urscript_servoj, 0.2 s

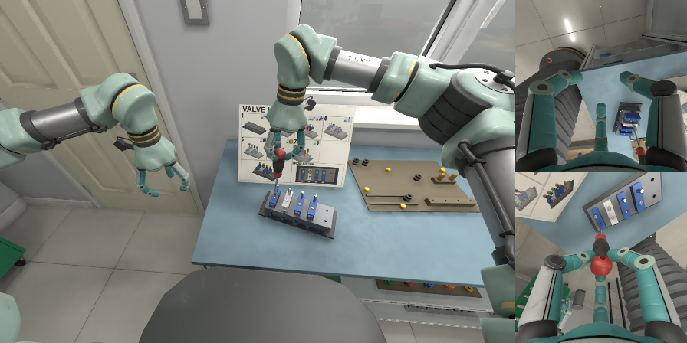R joints 100 15 -89 82 -114 114 14, 520 -19 1038, -6 6 -100, -96 -29 4, 21, tips 0 -18 145, 16 9 146, -17 9 145. L joints 90 55 -83 116 -128 119 39, 440 274 979, 1 0 -100, 95 32 0, 63, tips 0 39 147, 34 -20 147, -34 -20 146. Torso joints 357. Base. Head 5 46. Camera 107 8 1393, 69 6 -72, 8 -100 0
servoj([1.7500, 0.2542, -1.5483, 1.4278, -1.9926, 1.9878, 0.2377]) # right
rq_move(217) # right
set_thumb([0.000, -0.018, 0.145]) # right
set_index([0.016, 0.009, 0.146]) # right
set_middle([-0.017, 0.009, 0.145]) # right
servoj([1.5695, 0.9645, -1.4413, 2.0261, -2.2260, 2.0736, 0.6892]) # left
rq_move(142) # left
set_thumb([0.000, 0.039, 0.147]) # left
set_index([0.034, -0.020, 0.147]) # left
set_middle([-0.034, -0.020, 0.146]) # left
set_torso([0.357])
set_base([0.000, 0.000, 0.0000])
set_head([0.0815, 0.7980])

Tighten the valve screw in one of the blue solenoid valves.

servoj([1.8056, 0.2129, -1.6457, 1.3685, -1.9079, 1.9648, -0.3959]) # right
rq_move(244) # right
set_thumb([0.000, -0.003, 0.138]) # right
set_index([-0.001, -0.003, 0.136]) # right
set_middle([0.002, -0.001, 0.134]) # right
servoj([1.5708, 0.9645, -1.4411, 2.0259, -2.2253, 2.0748, 0.6886]) # left
set_middle([-0.034, -0.019, 0.146]) # left
set_base([0.000, 0.000, -0.0001])
